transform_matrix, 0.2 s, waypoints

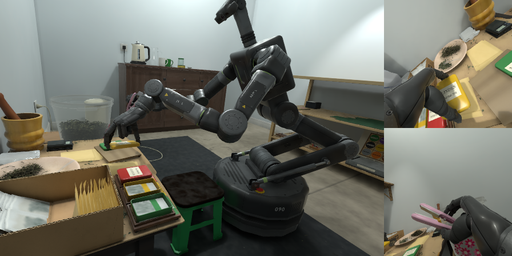R 752 -178 160, 27 94 -19, 78 -10 61, 35, tips 12 21 124, 24 71 125, 7 70 125, -10 41 61, -22 40 56. L 698 309 100, 3 7 -100, -87 -49 -7, 96, tips 15 9 124, 24 -104 125, 6 -103 126, -10 -43 56, -22 -42 51. Base. Camera 538 1031 379, -11 -95 -28, -99 9 8
right matrix: -0.557 0.784 0.274 0.752 0.319 -0.103 0.942 -0.178 0.767 0.612 -0.193 0.160; gripper: 0.035; thumb: 0.012 0.021 0.124; index: 0.024 0.071 0.125; middle: 0.007 0.070 0.125; ring: -0.010 0.041 0.061; little: -0.022 0.040 0.056
left matrix: 0.491 -0.870 0.035 0.698 -0.870 -0.488 0.070 0.309 -0.044 -0.065 -0.997 0.100; gripper: 0.096; thumb: 0.015 0.009 0.124; index: 0.024 -0.104 0.125; middle: 0.006 -0.103 0.126; ring: -0.010 -0.043 0.056; little: -0.022 -0.042 0.051
base: 0.000 0.000 0.000

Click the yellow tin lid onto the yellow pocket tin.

right matrix: -0.557 0.784 0.275 0.752 0.319 -0.103 0.942 -0.178 0.767 0.612 -0.193 0.160; gripper: 0.020; thumb: 0.013 0.026 0.123; index: 0.023 0.069 0.125; ring: -0.010 0.042 0.061; little: -0.021 0.040 0.056
left matrix: 0.469 -0.882 0.041 0.673 -0.882 -0.465 0.081 0.361 -0.052 -0.074 -0.996 0.100; gripper: 0.083; thumb: 0.016 -0.007 0.127; index: 0.023 -0.098 0.127; middle: 0.006 -0.096 0.126; little: -0.021 -0.042 0.051
